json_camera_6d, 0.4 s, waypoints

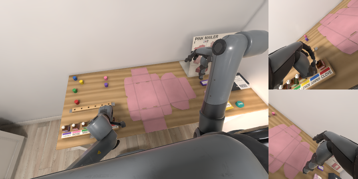R 291 -105 540, 0 56 83, -21 -81 54, 96, tips 17 -13 122, 29 106 123, 6 107 125, -18 107 121. L -136 158 642, 0 55 83, 18 82 -54, 2, tips 17 -31 108, 25 -55 109, 6 -45 64, -13 -42 57. Base. Camera 712, 0 -55 -83
{"right": {"position": [0.291, -0.105, 0.540], "rotation": [-0.977, 0.177, -0.118, -0.213, -0.813, 0.542], "gripper": 0.096, "thumb": [0.017, -0.013, 0.122], "index": [0.029, 0.106, 0.123], "middle": [0.006, 0.107, 0.125], "ring": [-0.018, 0.107, 0.121]}, "left": {"position": [-0.136, 0.158, 0.642], "rotation": [0.983, -0.150, 0.105, 0.183, 0.819, -0.544], "gripper": 0.002, "thumb": [0.017, -0.031, 0.108], "index": [0.025, -0.055, 0.109], "middle": [0.006, -0.045, 0.064], "ring": [-0.013, -0.042, 0.057]}, "base": [0.000, 0.000, 0.000]}

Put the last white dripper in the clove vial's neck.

{"right": {"position": [0.291, -0.106, 0.541], "rotation": [-0.977, 0.177, -0.118, -0.213, -0.813, 0.542], "gripper": 0.096, "thumb": [0.017, -0.013, 0.122], "index": [0.029, 0.106, 0.124], "middle": [0.006, 0.107, 0.125], "ring": [-0.018, 0.107, 0.121]}, "left": {"position": [-0.136, 0.161, 0.645], "rotation": [0.984, -0.146, 0.106, 0.180, 0.820, -0.543], "gripper": 0.000, "thumb": [0.018, -0.038, 0.106], "index": [0.025, -0.051, 0.107], "middle": [0.006, -0.044, 0.065], "ring": [-0.013, -0.042, 0.057]}, "base": [0.000, 0.000, 0.001]}
